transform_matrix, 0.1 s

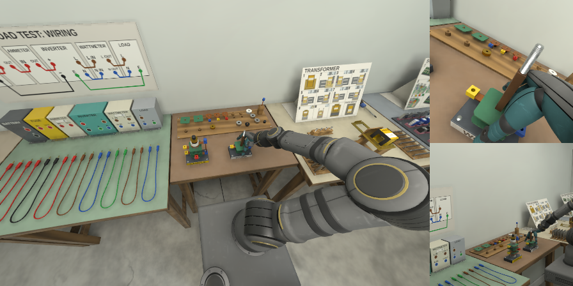R 407 -52 51, 0 39 -92, 100 -1 0, 59, tips 13 -10 104, 13 87 105, 5 37 62. Base. Head -10 52. Camera 13 145 613, 61 -11 -79, -17 -99 0
matrix: 0.012 1.000 0.004 0.407 0.920 -0.013 0.393 -0.052 0.393 -0.001 -0.920 0.051; gripper: 0.059; thumb: 0.013 -0.010 0.104; index: 0.013 0.087 0.105; middle: 0.005 0.037 0.062
base: 0.000 0.000 0.000
head: -0.173 0.909

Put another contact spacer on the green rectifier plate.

matrix: 0.012 1.000 0.004 0.408 0.920 -0.012 0.392 -0.053 0.392 -0.001 -0.920 0.053; gripper: 0.057; thumb: 0.013 -0.007 0.105; index: 0.013 0.085 0.106; middle: 0.005 0.036 0.062
